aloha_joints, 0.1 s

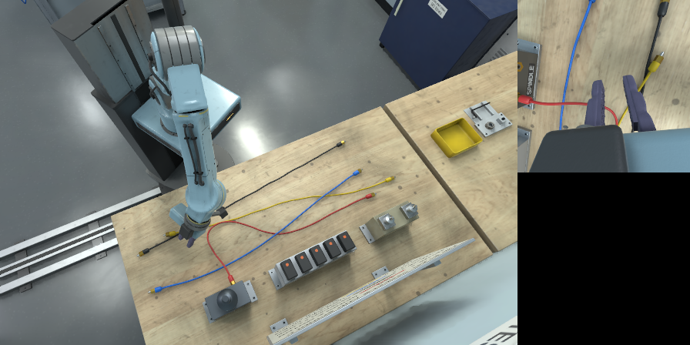R joints 20 29 -18 116 -56 31 94, 424 -351 97, -4 -54 -84, -100 8 0, 22. Torso joints 505. Camera 688 -394 975, -24 35 -91, 82 58 1
[0.345, 0.505, -0.312, 2.024, -0.973, 0.541, 1.640, 0.31, 0.505]

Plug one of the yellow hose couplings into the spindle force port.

[0.353, 0.507, -0.321, 2.029, -0.954, 0.626, 1.711, 0.31, 0.505]
